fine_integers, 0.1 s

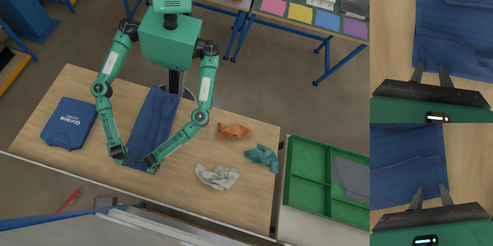R 756 -97 823, 1 0 -100, 100 -1 1, 39. L 750 104 823, 0 0 -100, -100 0 0, 36. Base. Camera 914 263 2123, -38 -3 -93, -27 96 8
75585,-9711,82282,22290,22075,101,3863,75050,10391,82330,-22162,22254,-60,3595,0,0,0

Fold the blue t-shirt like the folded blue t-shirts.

75593,-9684,82103,22290,22070,104,3862,75050,10389,82153,-22162,22249,-67,3594,4,0,0
